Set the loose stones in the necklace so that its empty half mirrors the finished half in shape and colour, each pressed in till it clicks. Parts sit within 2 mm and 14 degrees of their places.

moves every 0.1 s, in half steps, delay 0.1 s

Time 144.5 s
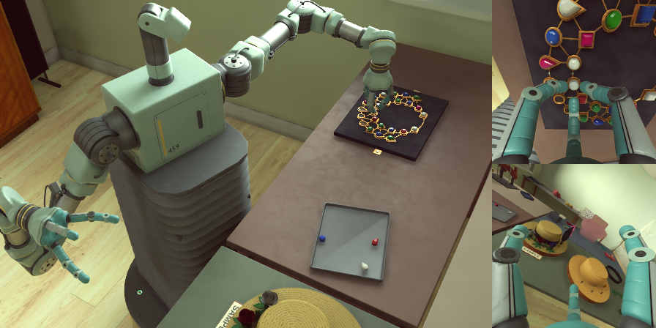C543 R406731443589507456456495410142t500418647i571541647m429541647e345794488 L597792630500600500600500498022t500519646i517491647m483490646e536723663

L498498500t500495500i496502500m504502500
L496500500
Lt500495500i495502500m504502500
L496500500t500495500i495502500m504502500
L498500502t500495500i495502500m504502500
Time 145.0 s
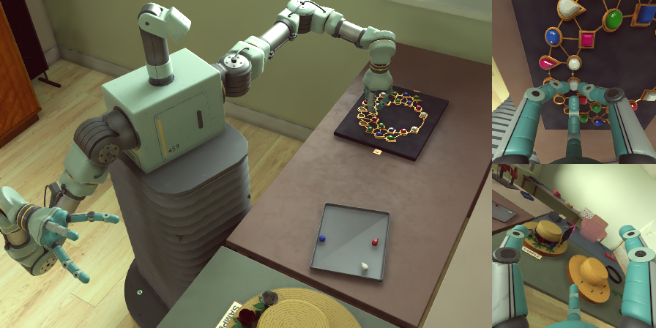C543 R406731443589507456456495410142t500418647i571541647m429541647e345794488 L596793630500600500600500498014t500514647i514492647m486492647e535723663

L498502502t500495500i495503500m504503500
L498502502t500495500i495503500m504503500
L498504500t500495500i495503500m505503500
L498510500t500496500i495503500m505502500
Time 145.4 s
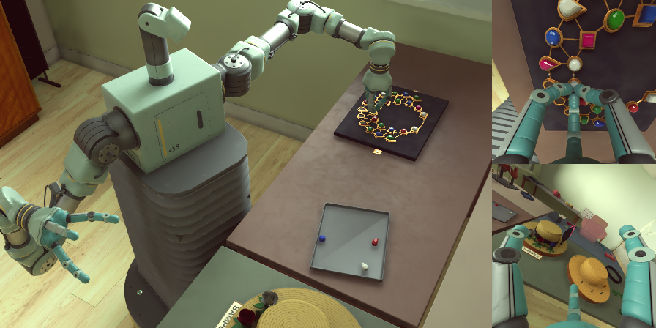C543 R406731443589507456456495410142t500418647i571541647m429541647e345794488 L596793631500600500600500498003t500508647i508495647m491495647e535723663

L498516500t500498499i498502499m503502499
L498524500t500494496i491506494m508504495
L498532500
L500532500500502502500
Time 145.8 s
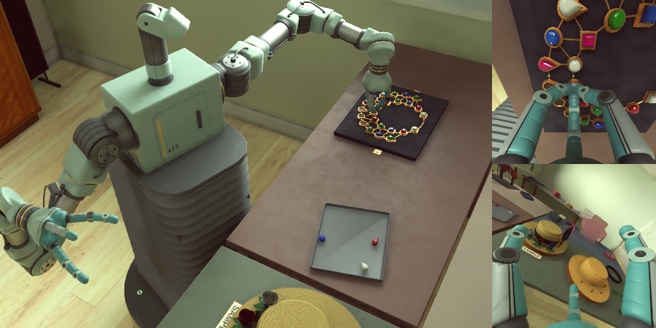C543 R406732443589507456456495410142t500418647i571541647m429541647e345794488 L596794631501600500600499498001t500508647i508495648m492496647e536723663

hold
L500530500
hold
hold
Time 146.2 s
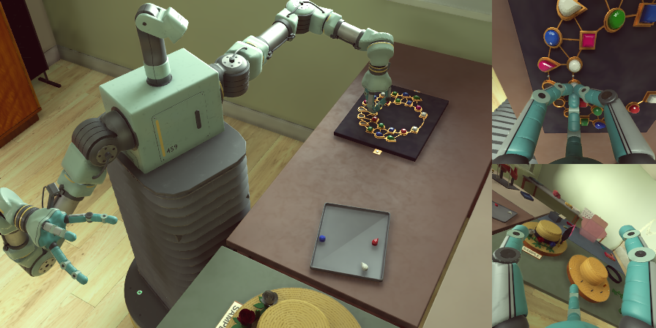C543 R405732442589507456456495410142t500418647i571541647m429541647e345794488 L596794631502600500600498497002t500508646i508495647m492495646e536723663

L498512500i490506495m507505496
L498498500t500498498i494504496m504503497
L498494500t500505500i502499498m497499499
L498488498t500510500i507496499m492495500
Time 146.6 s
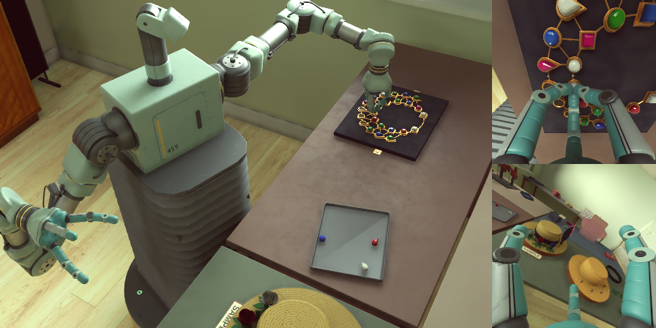C543 R406732443589507455456495410142t500418647i571541647m429541647e345794488 L596794631501600500600499497002t500508646i509495647m492495646e536723663

L497482494500498500500t500511501i509495500m491495501
L495476486500494500500i507496501
L491474469500488500500
L489476445500484500500
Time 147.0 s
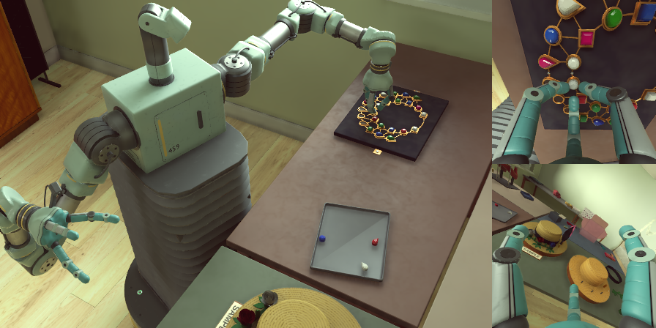C543 R406731443589507455456495410142t500418647i571541647m429541647e345794488 L597793630500600500600500498018t500517646i515491646m486492646e536722663

L483480417500480500500e524508482
L479484397500478500500e536516473
L474488386500478500500
L473494380500478500500
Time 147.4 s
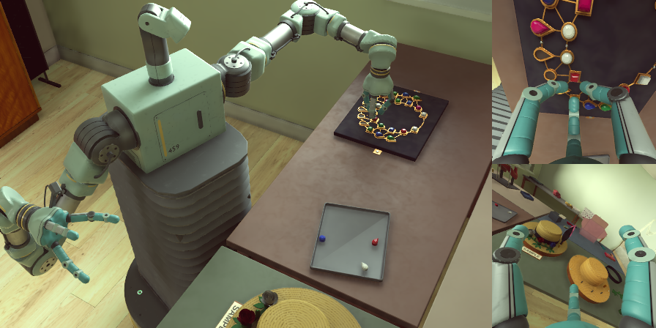C543 R406731443589507455456495410142t500418647i571541647m429541647e345794488 L594789616500600500599500510022t500519647i516490647m484491647e540723660

L473496378500478500500
L473498378500478500500
L473496380498478500500
L473498380498478500500
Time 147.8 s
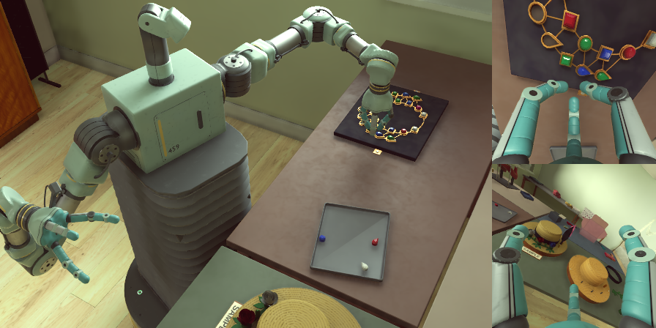C543 R406731443589507455456495410142t500418647i571541647m429541647e345794488 L590788597500600501598500522022t500519647i516490647m484491647e549725651

L473496380498478500500
L473498378500478500500
L473498378500478500500
L473498378500478500500
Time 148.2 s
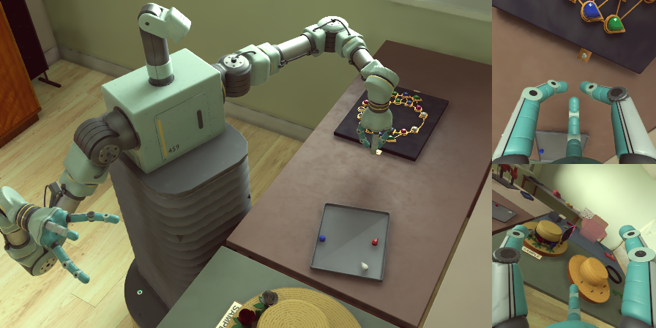C543 R406731443589507455456495410142t500418647i571541647m429541647e345794488 L585788572500600500593500537022t500519647i516490647m484491647e560727638

L473496380500478500500
L473496380500478500500e542506390
L473498380498478500500
L471498380498478498500
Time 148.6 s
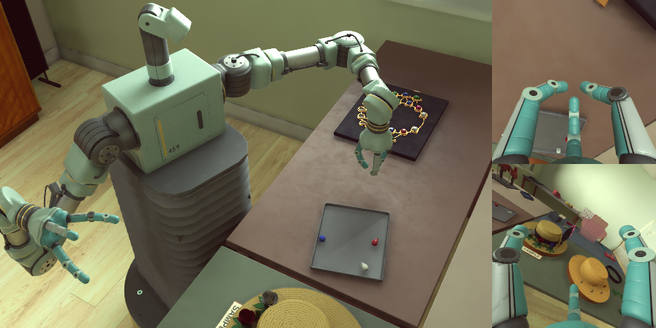C543 R406731443589507455456495410142t500418647i571541647m429541647e345794488 L581788552500600501588500548022t500519647i516490647m484491647e569730619

L471498380500478498500
L471498380500478500500
L473496380500478500500
L473498380498478500500
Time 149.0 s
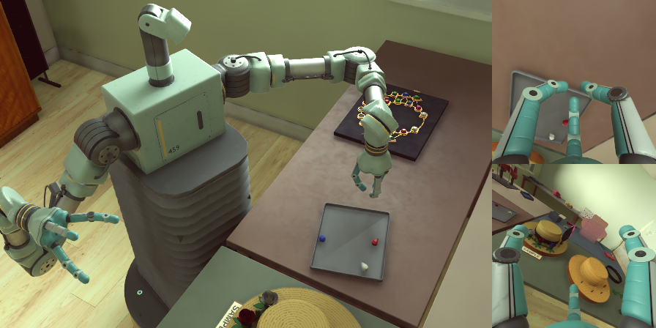C543 R406731443589507455456495410142t500418647i571541647m429541647e345794488 L575788527500600501579499561022t500519647i516490647m484491647e573731597

L473496382498480500500
L473498382498480500500
L473498382500478498500
L471500380500478498500
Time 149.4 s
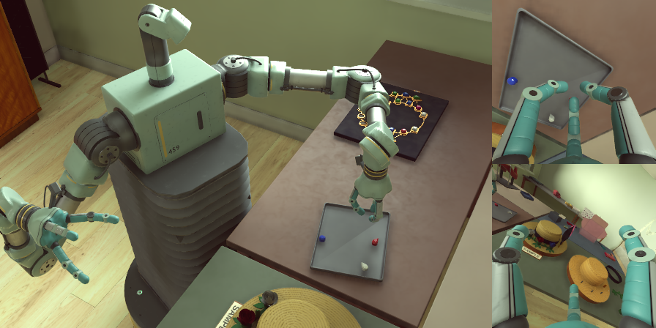C543 R406731442589507455456495410142t500418647i571541647m429541647e345794488 L571788505500600500570500571022t500519647i516490647m484491647e572732575

L473504382500478498500
L474508388498478500500
L477512404498478500500
L481514425498480500500
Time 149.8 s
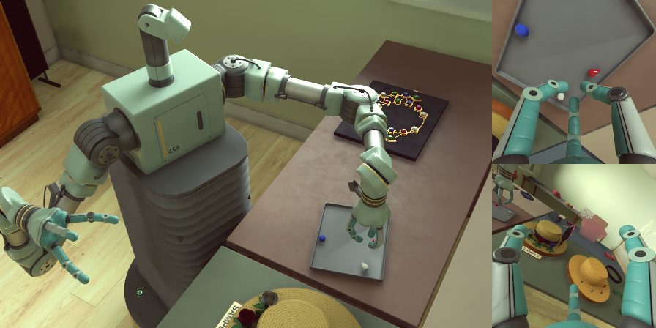C543 R406732442589507455456495410142t500418647i571541647m429541647e345794488 L567789486500600501561499579022t500519647i516490647m484491647e566733553

L490516453498486498500
L496514474498490498500
L499512490
L500508498
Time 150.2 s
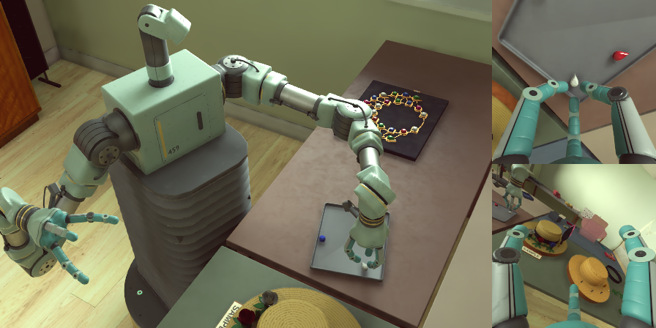C543 R406732442589507455456495410142t500418647i571541647m429541647e345794488 L564792472500600500551500586022t500519647i516490647m484491647e560735543

hold
hold
hold
hold
hold
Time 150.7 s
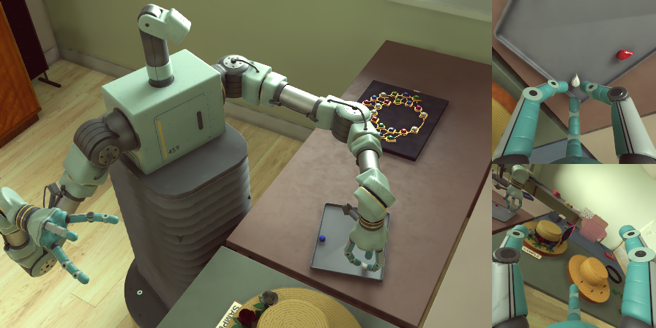C543 R406732442589507456456495410142t500418647i571541647m429541647e345794488 L564794471500600500550500587022t500519647i516490647m484491647e560736542

L500498504
L501498506
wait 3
L502504504
L503512506500498502500
